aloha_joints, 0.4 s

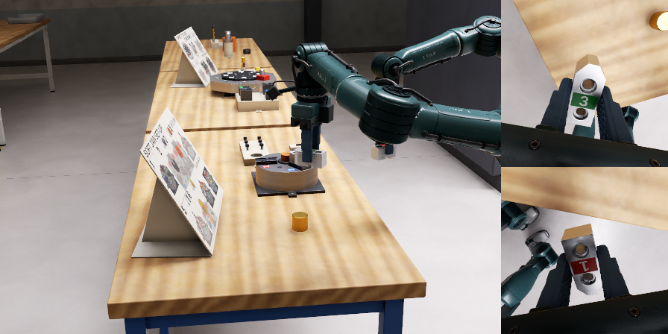R joints 112 9 -112 79 -64 78 -6, 487 -2 192, 0 0 -100, 93 -36 0, 28. L joints 112 56 -99 89 102 -99 45, 487 328 261, 1 0 -100, 20 -98 0, 28. Torso joints 371. Base. Camera -282 1441 692, 61 -72 -32, -77 -64 -2
[1.963, 0.973, -1.736, 1.557, 1.780, -1.727, 0.787, 0.25, 1.957, 0.149, -1.950, 1.376, -1.123, 1.362, -0.097, 0.25, 0.371, 0.000, 0.000, 0.000]

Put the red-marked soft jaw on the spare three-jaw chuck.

[1.964, 0.970, -1.736, 1.555, 1.780, -1.729, 0.787, 0.00, 1.957, 0.150, -1.949, 1.376, -1.122, 1.361, -0.098, 0.00, 0.371, 0.052, -0.064, 0.100]
